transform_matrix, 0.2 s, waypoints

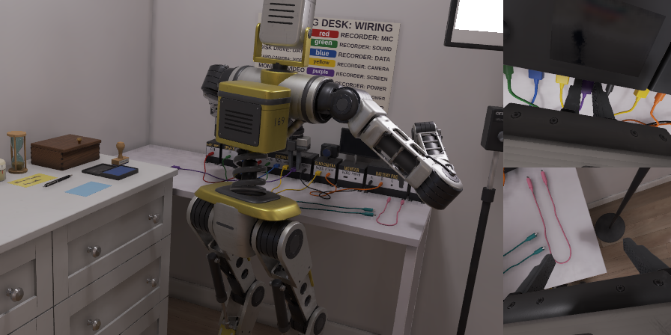R 385 -321 882, 46 8 -88, 17 -99 0, 110. L 538 235 797, 12 -1 -99, 25 -97 4, 18. Base. Camera -1226 -873 1346, 77 58 -26, 61 -79 8
right matrix: 0.869 0.172 0.464 0.385 0.151 -0.985 0.082 -0.321 0.471 -0.001 -0.882 0.882; gripper: 0.110
left matrix: 0.960 0.254 0.117 0.538 0.258 -0.966 -0.015 0.235 0.109 0.045 -0.993 0.797; gripper: 0.018
base: 0.000 0.000 0.000

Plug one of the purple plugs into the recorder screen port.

right matrix: 0.869 0.170 0.464 0.385 0.151 -0.985 0.078 -0.321 0.470 0.003 -0.882 0.882
left matrix: 0.960 0.254 0.118 0.542 0.258 -0.966 -0.016 0.236 0.110 0.046 -0.993 0.797; gripper: 0.000
